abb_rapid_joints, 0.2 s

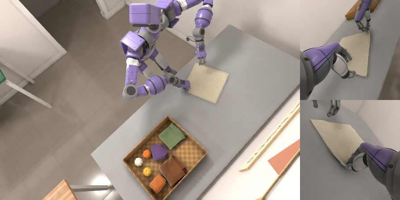R joints 108 63 -105 131 43 -46 46, 421 -125 29, -1 0 -100, 77 63 0, 0, tips 14 41 125, 20 54 127, 3 54 127, -13 47 122. L joints 132 64 -126 140 42 -41 53, 393 120 70, 3 -2 -100, -73 68 -4, 41, tips 15 -19 124, 21 -75 125, 4 -75 125, -13 -76 122. Torso joints 387. Base. Camera 827 -675 1311, -40 22 -89, 77 61 -19
T_ROB_R: MoveAbsJ [108.4,62.5,-104.7,130.9,42.9,-46.0,46.2], vmax, fine, tool0;
T_ROB_R: g_MoveTo 0.0;
T_ROB_R: Set_thumb [14.5,41.2,124.9];
T_ROB_R: Set_index [20.4,53.9,126.6];
T_ROB_R: Set_middle [3.0,54.2,126.6];
T_ROB_R: Set_ring [-12.9,46.6,122.0];
T_ROB_L: MoveAbsJ [132.0,63.8,-125.5,139.6,41.9,-40.9,53.1], vmax, fine, tool0;
T_ROB_L: g_MoveTo 41.5;
T_ROB_L: Set_thumb [14.8,-18.6,124.1];
T_ROB_L: Set_index [21.2,-75.0,125.2];
T_ROB_L: Set_middle [3.9,-75.1,125.1];
T_ROB_L: Set_ring [-13.0,-75.6,122.0];
Set_torso [386.8];
Set_base [0.0,0.0,0.0];

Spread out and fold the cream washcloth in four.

T_ROB_R: MoveAbsJ [108.4,62.5,-104.7,131.0,42.9,-46.1,46.3], vmax, fine, tool0;
T_ROB_R: Set_thumb [17.7,63.7,114.4];
T_ROB_R: Set_index [19.6,37.4,120.0];
T_ROB_R: Set_middle [4.2,45.8,122.6];
T_ROB_R: Set_ring [-12.8,47.1,121.9];
T_ROB_L: MoveAbsJ [125.2,64.1,-123.9,142.0,31.6,-44.1,60.3], vmax, fine, tool0;
T_ROB_L: g_MoveTo 40.6;
T_ROB_L: Set_thumb [15.0,-19.0,124.1];
T_ROB_L: Set_index [21.2,-75.1,125.2];
T_ROB_L: Set_middle [3.9,-74.8,125.0];
T_ROB_L: Set_ring [-13.0,-75.3,122.0];
